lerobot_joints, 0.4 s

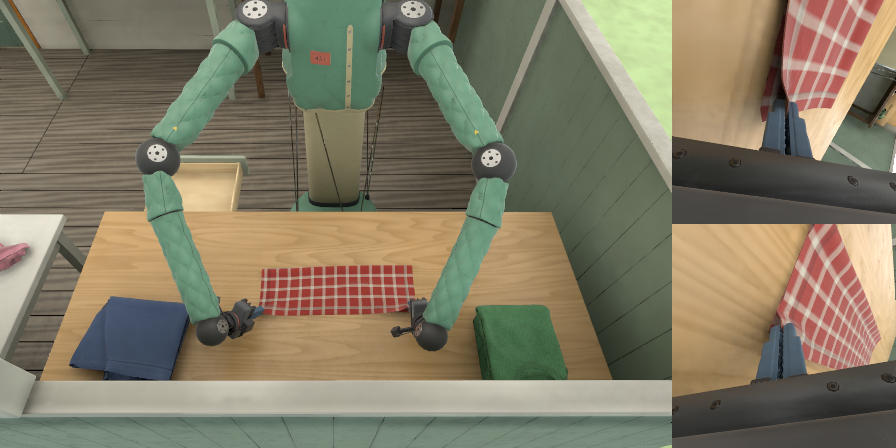R joints 77 31 -113 57 139 -84 142, 834 -238 842, -56 47 -68, -53 43 73, 2. L joints 80 25 -120 55 128 -97 -61, 814 252 842, -72 -8 -68, -68 -7 73, 2. Torso joints 816. Base. Camera 1388 1 2116, -57 0 -82, 0 100 1
{"right_j1.pos": 77.4, "right_j2.pos": 31.2, "right_j3.pos": -112.9, "right_j4.pos": 57.3, "right_j5.pos": 138.8, "right_j6.pos": -84.2, "right_j7.pos": 141.7, "right_grip.pos": 2, "left_j1.pos": 80.1, "left_j2.pos": 24.9, "left_j3.pos": -119.9, "left_j4.pos": 54.9, "left_j5.pos": 127.7, "left_j6.pos": -96.9, "left_j7.pos": -61.2, "left_grip.pos": 2, "t1.pos": 815.6, "forward.pos": 0.0, "left.pos": 0.0, "turn_left.pos": 0.0}

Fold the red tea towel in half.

{"right_j1.pos": 77.3, "right_j2.pos": 31.2, "right_j3.pos": -112.8, "right_j4.pos": 57.0, "right_j5.pos": 138.9, "right_j6.pos": -84.4, "right_j7.pos": 141.5, "right_grip.pos": 11, "left_j1.pos": 80.0, "left_j2.pos": 24.9, "left_j3.pos": -119.7, "left_j4.pos": 54.7, "left_j5.pos": 127.8, "left_j6.pos": -97.0, "left_j7.pos": -61.0, "left_grip.pos": 11, "t1.pos": 815.5, "forward.pos": 0.0, "left.pos": 0.0, "turn_left.pos": 0.0}
